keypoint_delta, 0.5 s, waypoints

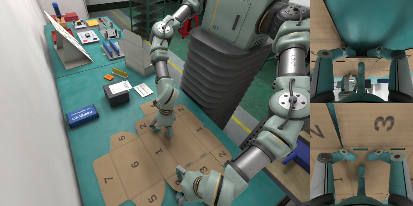R 61 654 437, 0 100 0, 100 0 0, 29, tips 0 -23 132, 20 11 132, -20 11 132. L 124 645 189, -20 92 33, -51 19 -84, 31, tips 0 24 133, 20 -11 133, -20 -12 132. Base. Camera 655, 2 72 69, 100 -3 0

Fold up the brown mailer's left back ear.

R500509501496501499505501499t500500502i500500501m500500501 L476453543502500502498502495t500500500i500500500m500500501 B500500500
